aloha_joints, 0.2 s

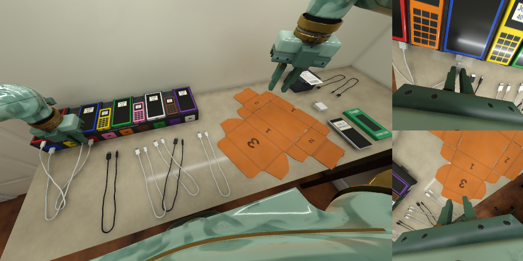R joints 134 71 -103 121 -115 124 -143, 408 -329 1032, 0 0 -100, -50 -87 0, 24. L joints 110 55 -115 96 115 -82 63, 530 328 835, 3 0 -100, -1 -100 0, 11. Torso joints 244. Base. Camera 175 -20 1266, 54 -16 -83, -28 -96 0
[1.916, 0.956, -2.013, 1.678, 2.008, -1.433, 1.101, 0.10, 2.335, 1.246, -1.792, 2.117, -2.013, 2.161, -2.497, 0.22, 0.244, 0.000, 0.000, 0.000]

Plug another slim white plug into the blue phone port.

[1.914, 0.949, -2.010, 1.667, 2.011, -1.434, 1.097, 0.05, 2.334, 1.246, -1.792, 2.116, -2.013, 2.160, -2.497, 0.22, 0.244, 0.000, 0.000, 0.000]
